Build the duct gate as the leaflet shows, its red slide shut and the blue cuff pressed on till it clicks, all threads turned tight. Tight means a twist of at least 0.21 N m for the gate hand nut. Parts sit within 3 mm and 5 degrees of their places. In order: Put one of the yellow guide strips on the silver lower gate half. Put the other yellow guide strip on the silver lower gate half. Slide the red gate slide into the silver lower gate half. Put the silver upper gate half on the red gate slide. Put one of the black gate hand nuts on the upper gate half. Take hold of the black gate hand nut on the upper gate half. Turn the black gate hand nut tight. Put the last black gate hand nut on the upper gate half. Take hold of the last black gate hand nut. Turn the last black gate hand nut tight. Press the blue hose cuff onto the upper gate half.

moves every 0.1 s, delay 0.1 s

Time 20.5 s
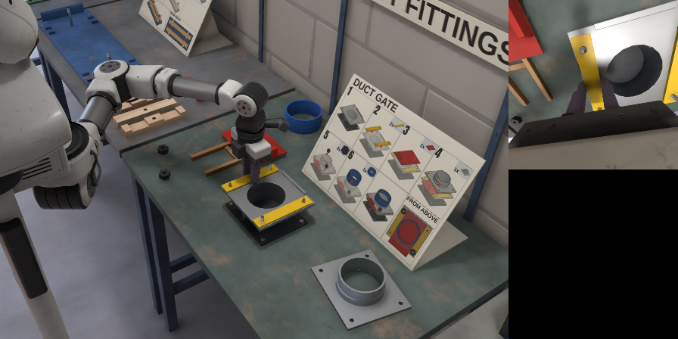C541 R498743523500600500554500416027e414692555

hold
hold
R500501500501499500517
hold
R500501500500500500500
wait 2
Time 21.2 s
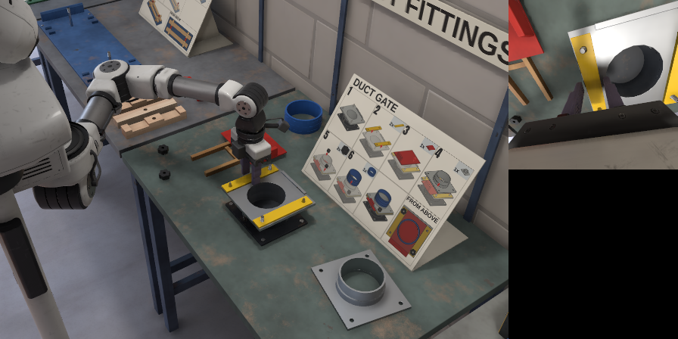C541 R498743523500600500555500416044e414692555

hold
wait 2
R500492501500498500500
R501484503500493500500
R503477509500479500500
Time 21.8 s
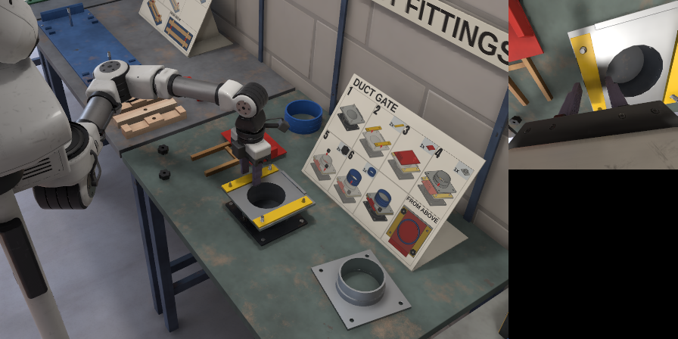C541 R498742523500600500555500417044e414692555

R505477515500464501492
R507481519500453501500
R508488521500449500500
R508494521500448500500
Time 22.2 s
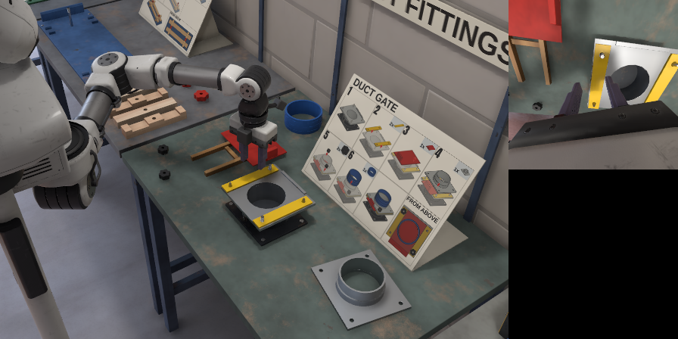C541 R499733529500600500585500447044e414686554

R507497522500448500500
R507500521500448500500
R507501521501447500500
R508503521501447500500e504497499
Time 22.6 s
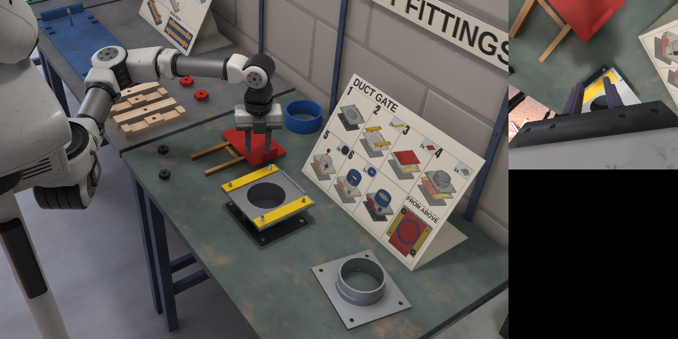C541 R502732537500600499599500516036e415682554

R508504522500447500500
R507505522500448499500
R507506522500448500500
R507507521501448500500
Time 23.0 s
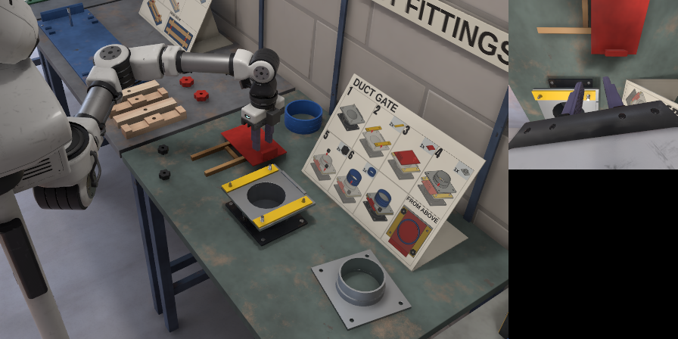C541 R505733546500600500562501578036e416681553

R508509521500447500500
R508510521500447500500
R507512521500449500500
R506514518501455500500
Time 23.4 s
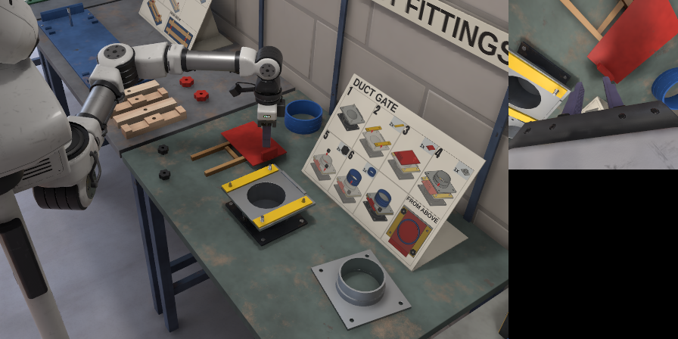C541 R508736554500600499494501600036e419680553

R505516515501464500500
R503515508501479499500
R501511503
R500506500500499500500
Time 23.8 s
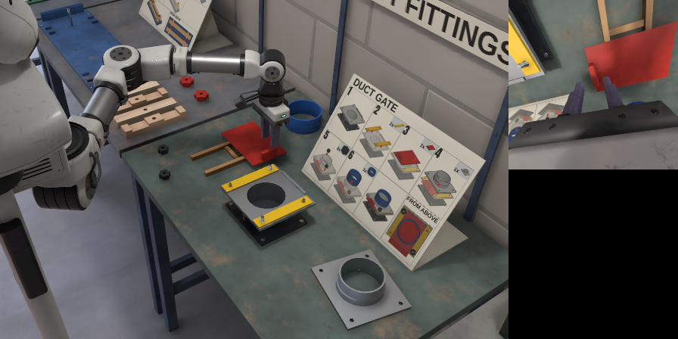C541 R510742560500600500447500585036e421682553

hold
hold
hold
hold
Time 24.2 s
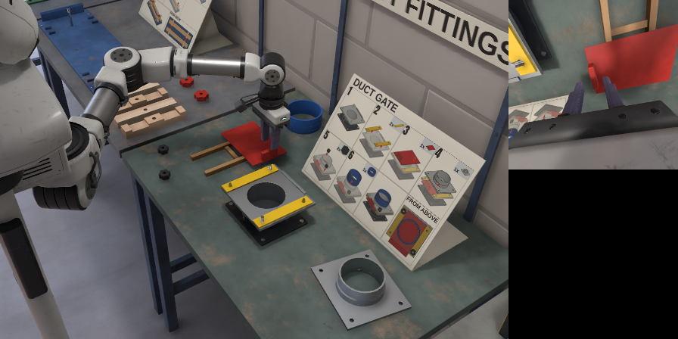C541 R510744560500600500446500584036e421682553

R499503500
R499507500
R500513500
R500517499
R500520499
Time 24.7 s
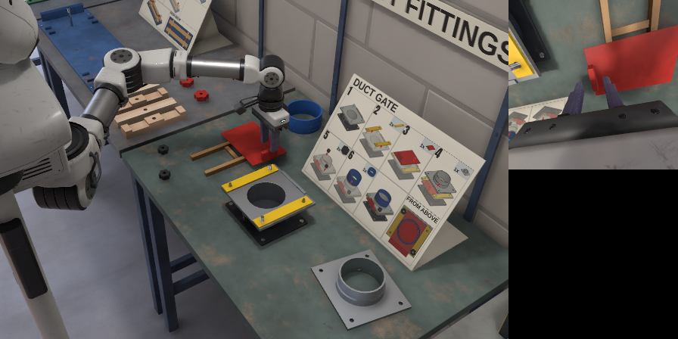C541 R510746560500600500446500584036e421684553

R499520500
R500515500
R500510500
R500505500
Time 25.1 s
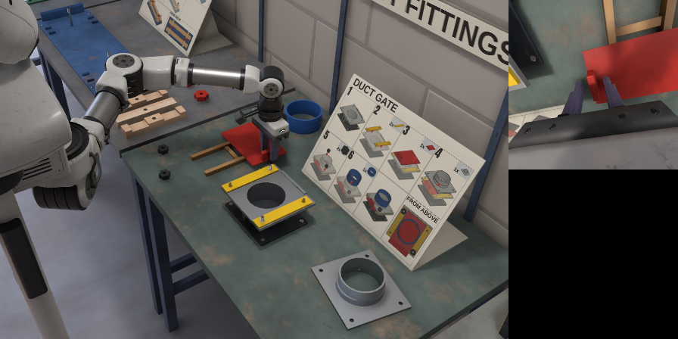C541 R510754560500600500446500584036e421687553

hold
hold
R500500500500500500470
hold
hold
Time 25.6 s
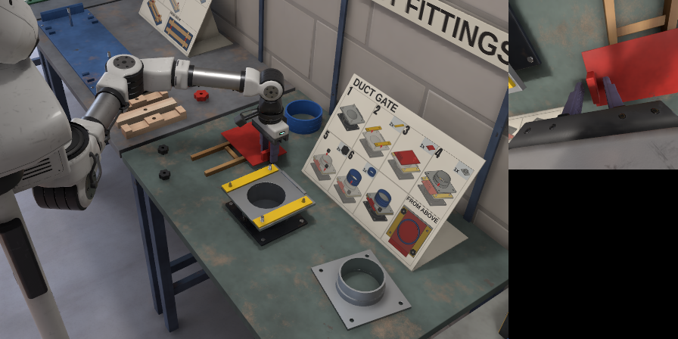C541 R510755560500600500446500584036e421688553

hold
hold
hold
hold
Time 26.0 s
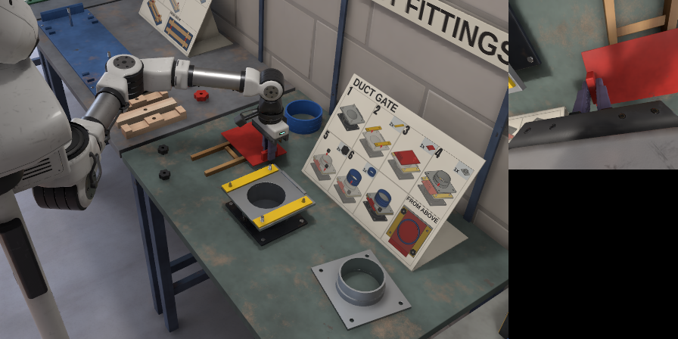C541 R510755560500600500446500584012e421688553

hold
R500492499500501500500e499499500
R499482496500503500500e497495500
R494469485501510500500
R490460472501519500500
R485459459501528501500
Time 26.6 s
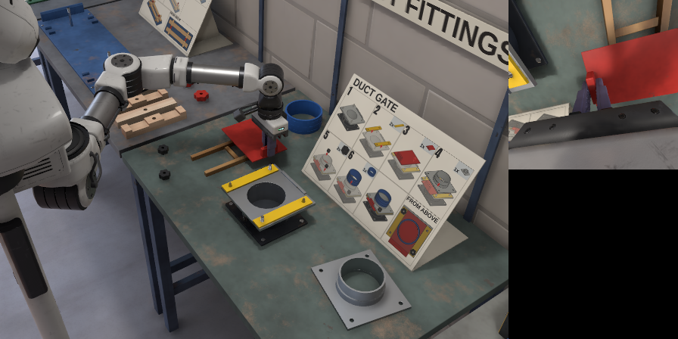C541 R509749558500600500451500587012e420686553

R482463452500534501500
R480469446500537501500
R479473444500539501500
R479478441500540501500
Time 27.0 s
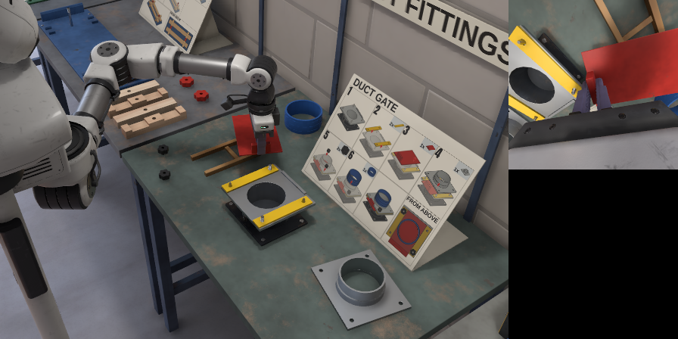C541 R503735540500600500492500600012e414678553

R479482441500541501500
R479487441500541501500
R479492441500540500500
R479501443499539500500
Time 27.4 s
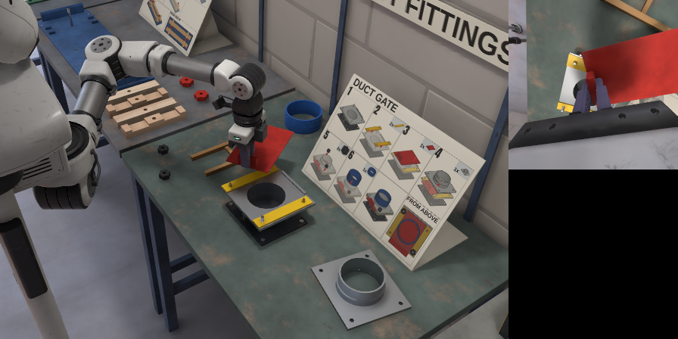C541 R495727517500600501546499589012e413675552

R480509448499536501500
R487518463500525501500
R493522480500514500500
R498518493
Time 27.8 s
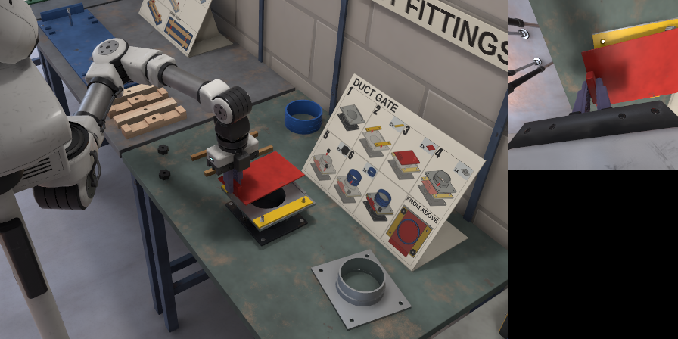C541 R487730497499600501581500558012e418677552

R499509498
R500503500
hold
hold
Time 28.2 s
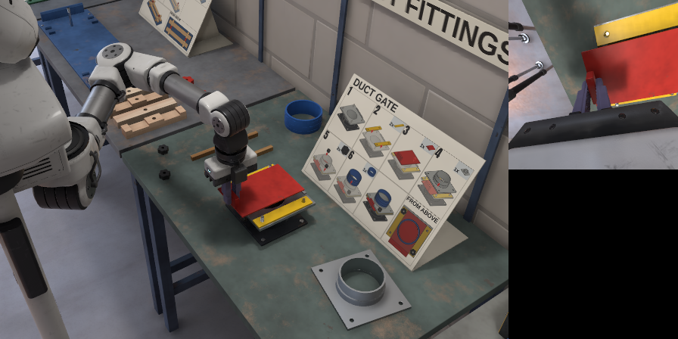C541 R487735495499600500584501554012e418680553

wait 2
R500501500501500499500
R501504500501500498500
R501507500e499509502
R501510501500500498500e499510501
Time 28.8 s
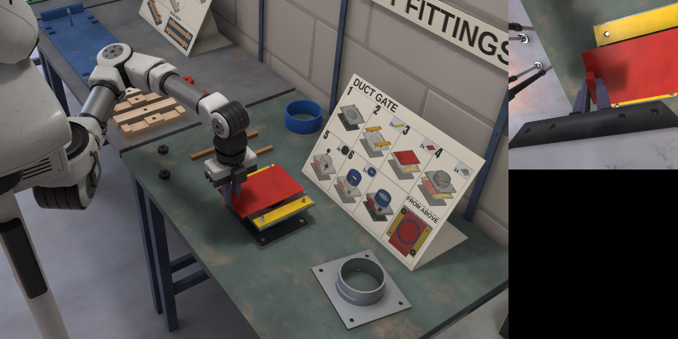C541 R487736495500600501584500554012e418680553

R501510501
R501509501
R500506500500500500500
R500505500
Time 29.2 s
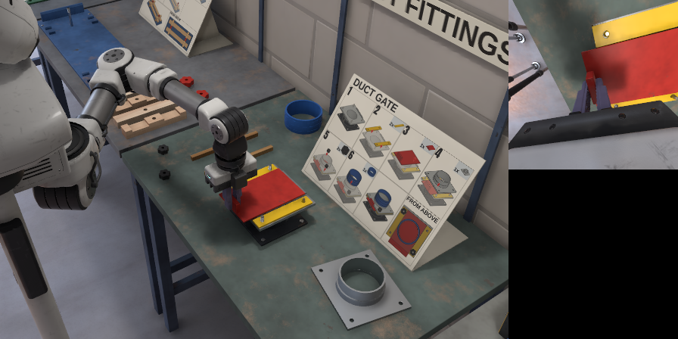C541 R487740495501600500584499554012e418683553

R502502501
R503500501500500500500
hold
R501499501
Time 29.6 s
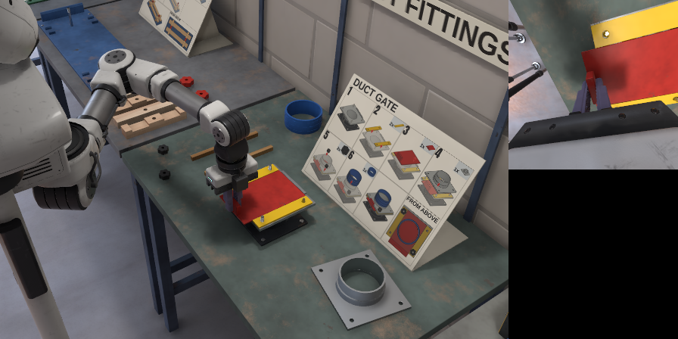C541 R488742496500600500584499554012e419684553

hold
hold
hold
R501500500500500500518
hold
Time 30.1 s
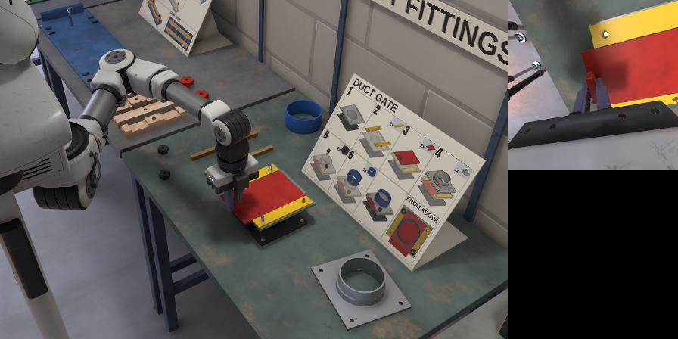C541 R488742496500600500584500554012e419684553

hold
R500500501
hold
hold
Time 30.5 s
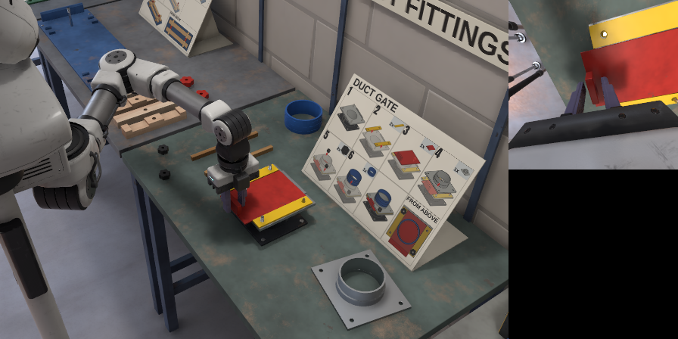C541 R488742496500600500584500555030e419684553

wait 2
R500495500
R501488499
R508476495
R517469489500501500540
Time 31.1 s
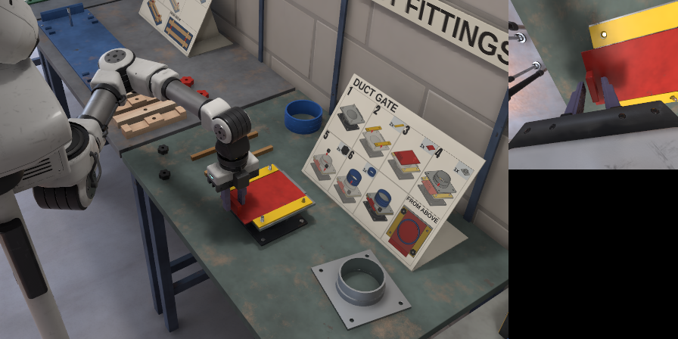C541 R488739496500600500584500554030e419683553

R532470480500503500540
R543478472500504500540
R551487467500504500540
R553494466500504500540
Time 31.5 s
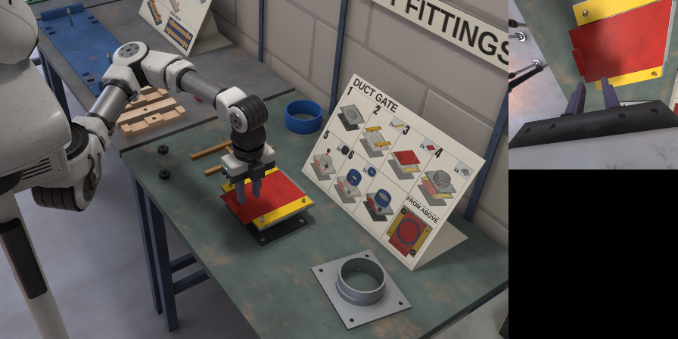C541 R497729490500600500585500552030e432677549

R553499466500504500540
R553502466500504500540
R553505466500504499540
R553507466500505499500
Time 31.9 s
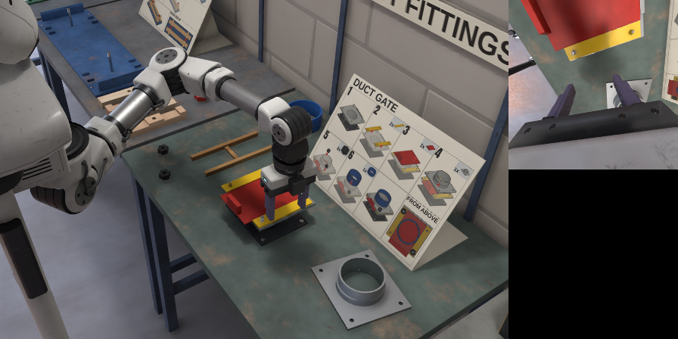C541 R520727475499600500588501547070e455675537

R553510467500505499500
R553512467500504499500
R552515468500504499500
R549519469500504499500
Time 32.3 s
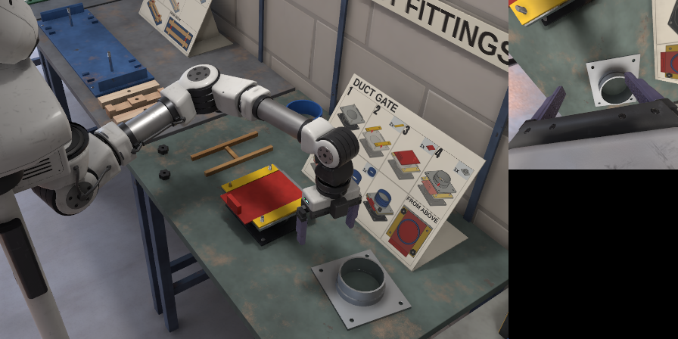C541 R541730462499600500591501541110e473677520

R540524475501503499500
R529526482501502499500
R516521491
R506513498500501499500
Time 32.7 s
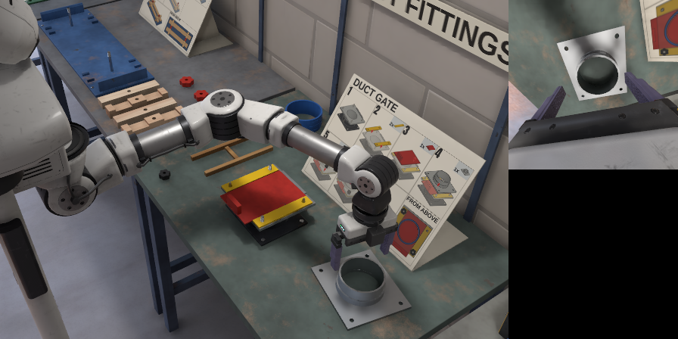C541 R557738451499600500593501537110e485682504

R501506501
hold
hold
hold
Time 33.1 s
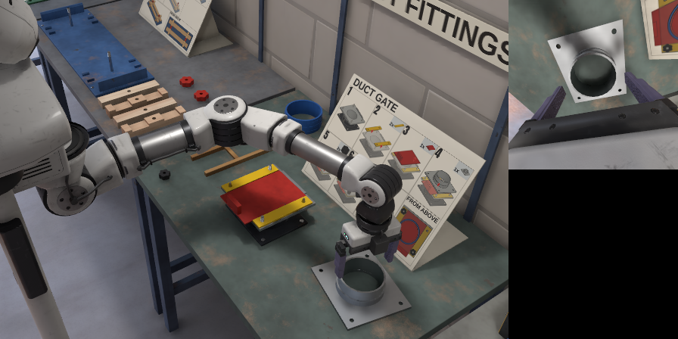C541 R559742451500600500593500537110e486684502

hold
R500503500
R500508500
R500514500
R500518500
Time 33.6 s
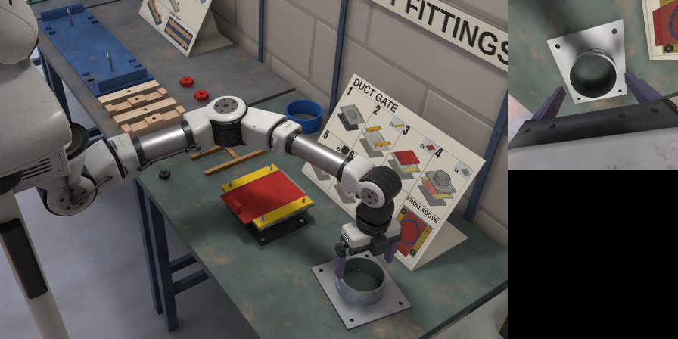C541 R559743451500600500593500537110e486685503

R500520500
R500520500
R500516500
R500510500
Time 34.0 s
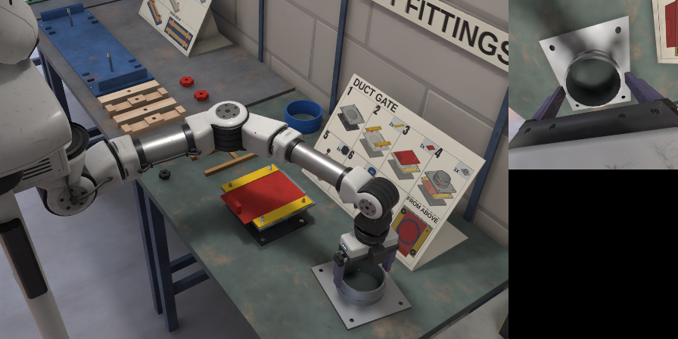C541 R559751451500600501593500537110e486689503

R500504500
R500502500
hold
R500500500500500500482
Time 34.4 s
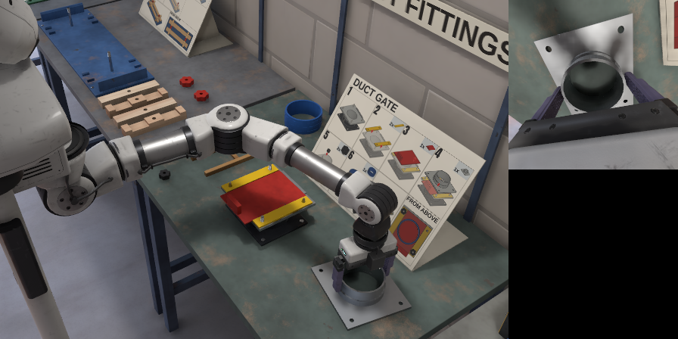C541 R559754451500600501593500537110e486690503

hold
hold
hold
hold
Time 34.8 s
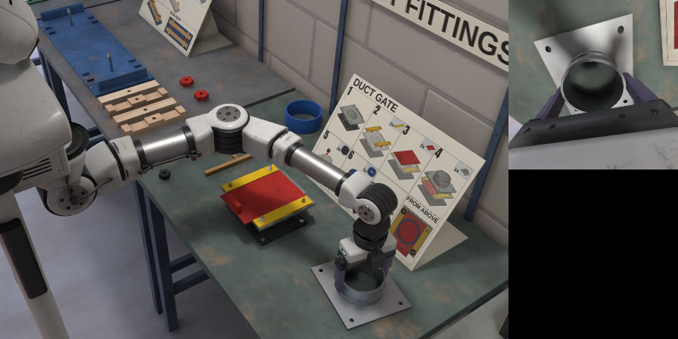C541 R559754451500600501593500537101e486690503

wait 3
R499491501
R497481504500499500500
R488466514500498500500
R478456525500497500500
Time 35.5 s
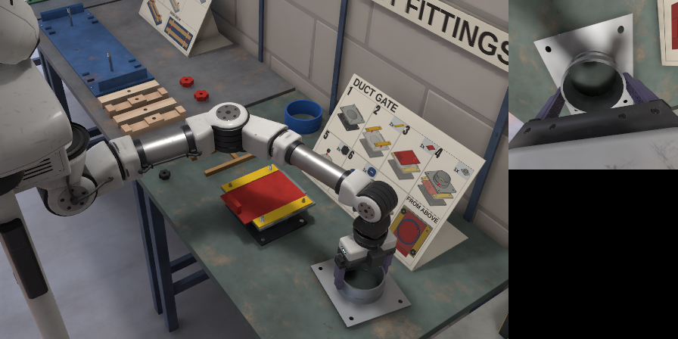C541 R558751451500600501593500537101e486689504

R468454536500497500500
R463458542500496500500e465480545
R458465546500495500500
R457469548500495500500
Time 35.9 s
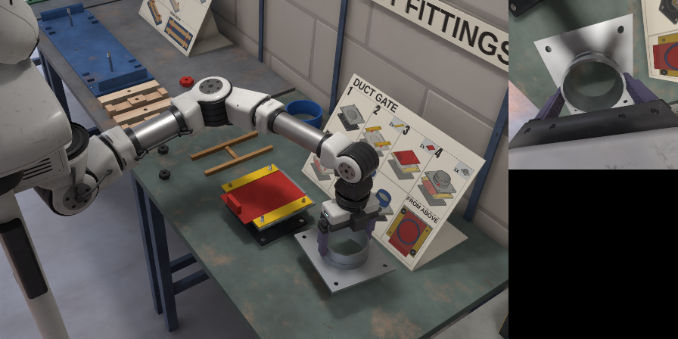C541 R547735464500600501591500541101e476680518

R455473550500495500500
R455476551500495501500
R454481552500495501500
R454485552500495501500
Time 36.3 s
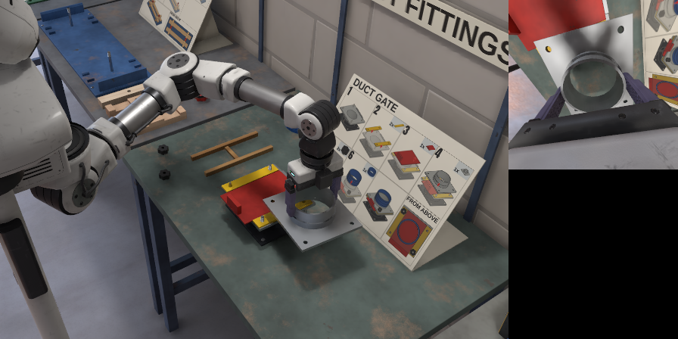C541 R530724483501600501588499547101e457674535

R454493551500495500500
R457502548500495500500
R468514535
R482521520500498501500
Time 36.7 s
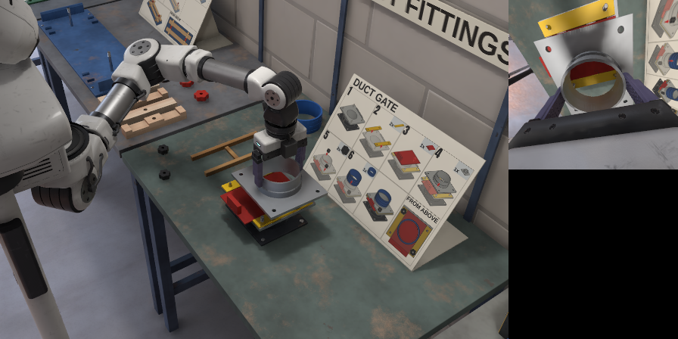C541 R512722503501600500585499553101e434674547

R493518507
R498508502
R499501500
hold
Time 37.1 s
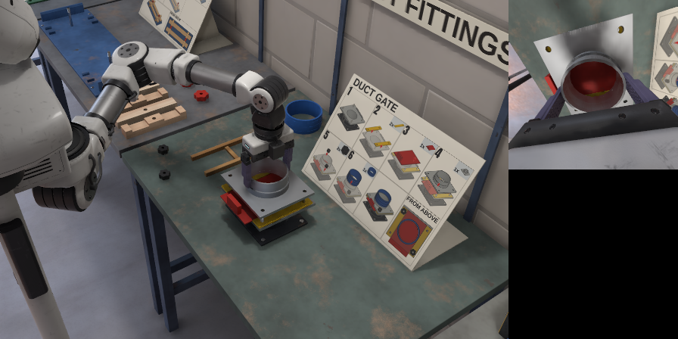C541 R507729508500600501584500554101e428677550

hold
hold
hold
R500499500
R500501500
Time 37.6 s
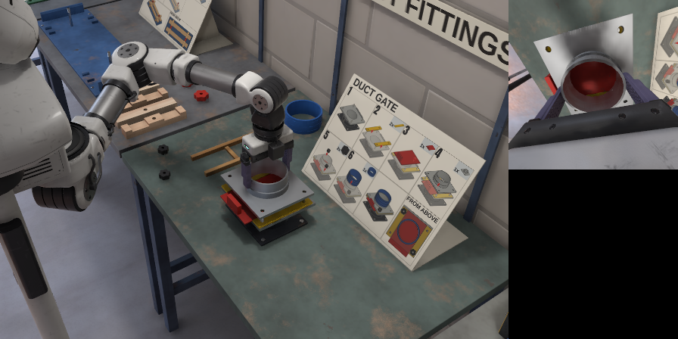C541 R507729508500600500584500555101e428678550

R500505500
R500508500
R500510500
R500510500
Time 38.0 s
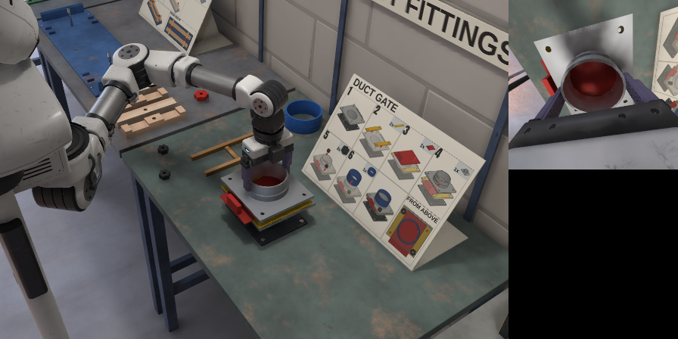C541 R507732508500600501584500555101e428679550

R499508500
R499505500
hold
hold
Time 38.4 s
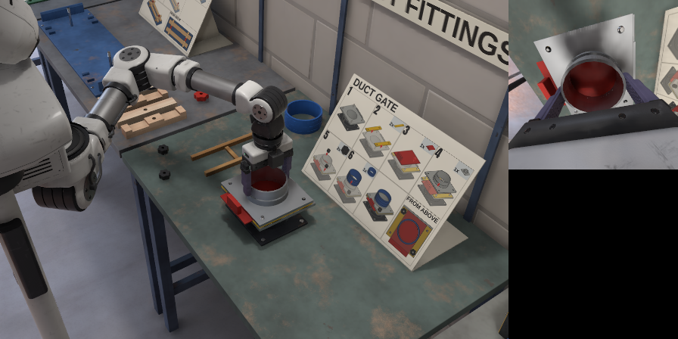C541 R507735509500600501584500555101e428680551

R500501500500500500510
hold
hold
hold
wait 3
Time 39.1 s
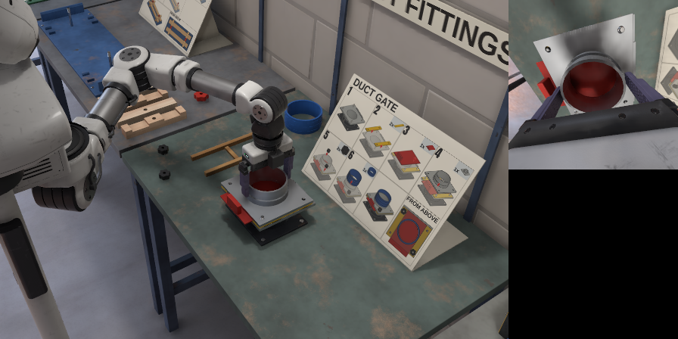C541 R507736509500600501584500555110e428681551

hold
R500495500
R499488500
R496476502500498500500
R489469506500493500500
R471475516500482500500e466488505
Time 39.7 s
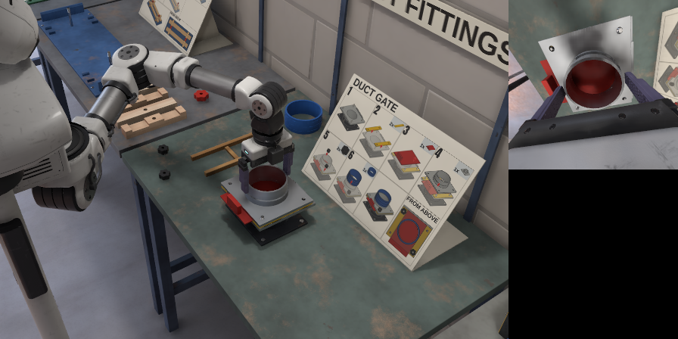C541 R507731509500600501583500555110e428678550

R452489525500472500460e445495508
R440502531500466500460
R438508531500464500460
R438513531500464500500
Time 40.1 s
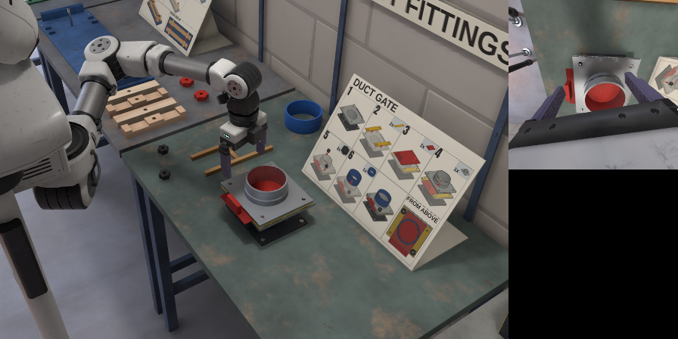C541 R490725517500600501561499579110e409675553

R439516531499464500500
R439519531499465500460
R440521530500465501466
R441524529500466501500
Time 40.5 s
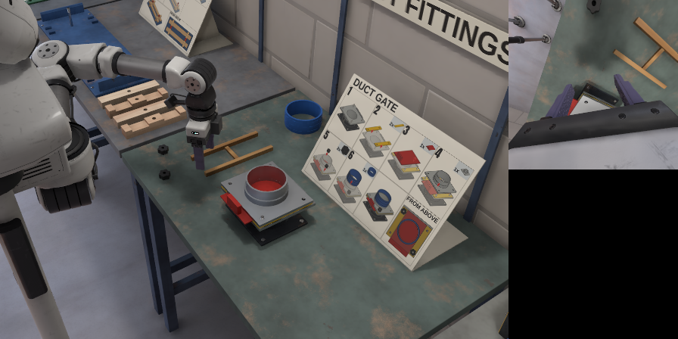C541 R469730528501600500521500598075e378678549

R445527528500468501500
R454530523500473500500
R466530517500480500500
R482523509500489500500
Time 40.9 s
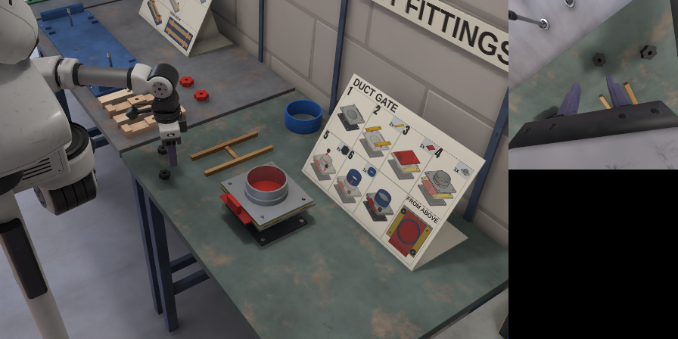C541 R444742540500600500472500596048e354682539

R493515503
R500507500
hold
hold
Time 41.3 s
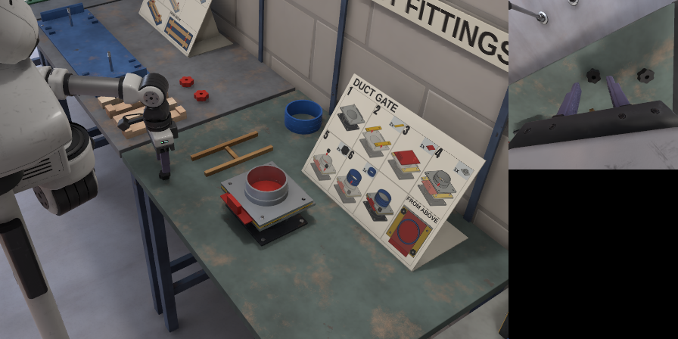C541 R439749543500600500463500593048e350686536

hold
hold
R499503500
R499506500
R499512501500501500500e501509501
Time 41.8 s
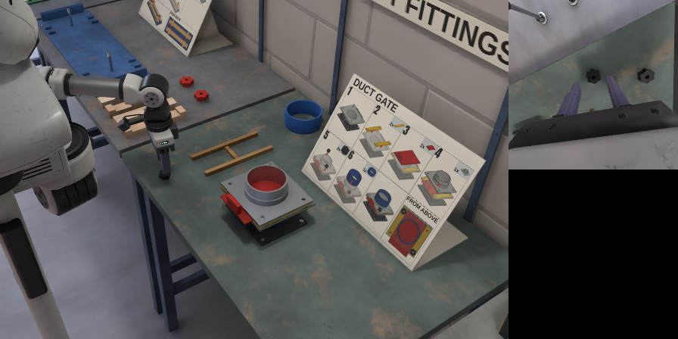C541 R439749543500600500463500593048e350686536

R500515501e502512502
R500518500
R500517499
R500513500
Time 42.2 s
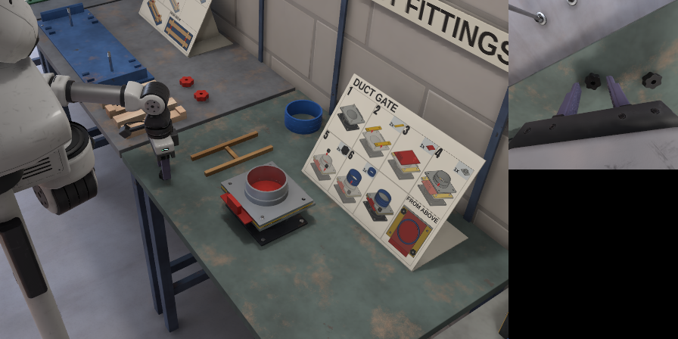C541 R439756543500600500464500593048e350689537

R500508500
R500504500
hold
hold
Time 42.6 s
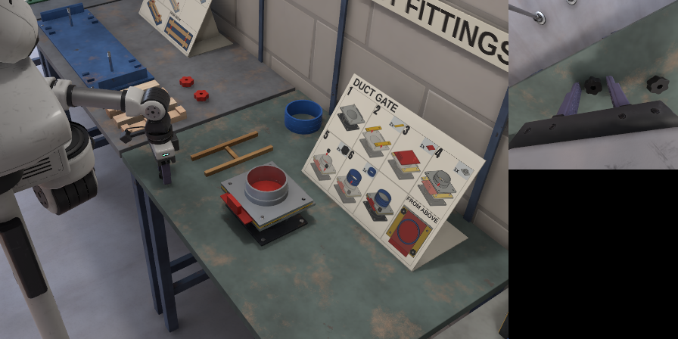C541 R439759543500600500464500593048e350691537

R500500500500500500473
hold
hold
hold
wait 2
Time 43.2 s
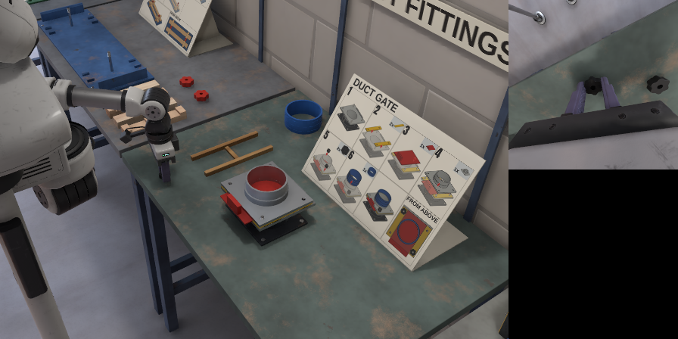C541 R439759543500600500464500593029e350691537

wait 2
R502492499500499500500
R506484495500496500500
R516473485500488501500
R528467475500480500500
R537464467500473500500
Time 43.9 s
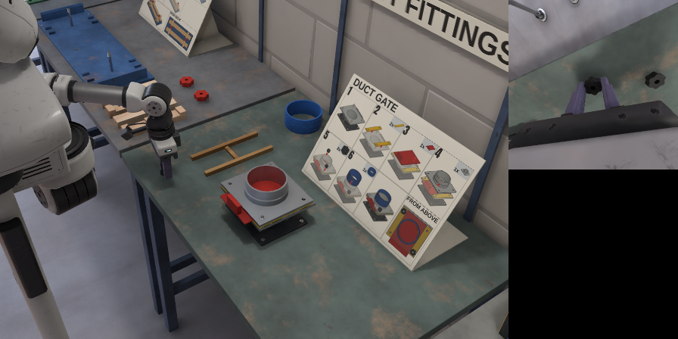C541 R442753540500600500457500590029e352688538

R542466463500470500500
R544468461500467500500
R546471460500466500500
R546474459499465499500
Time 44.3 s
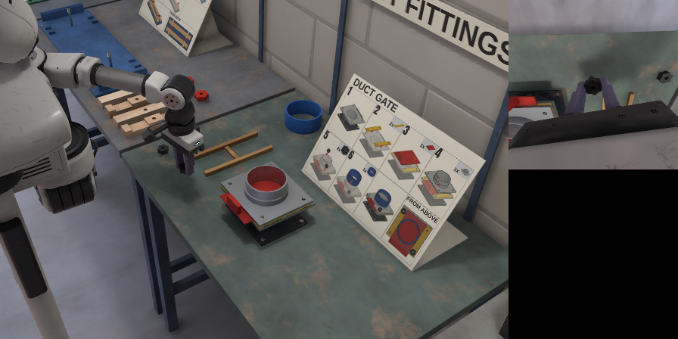C541 R458739526499600501425499567029e371677547

R547476458499465499500
R548478458500465499500e567481504
R549480457500464500500e571491502
R549485456500464500500e574501499
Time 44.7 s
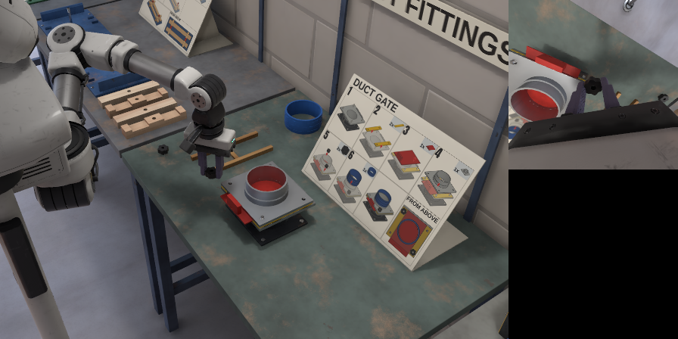C541 R477729510500600501403499525029e397665550

R549490457500463499500e571494491
R548501458500465499500e565490485
R543512462500468499500e557489481
R530522474500478499500
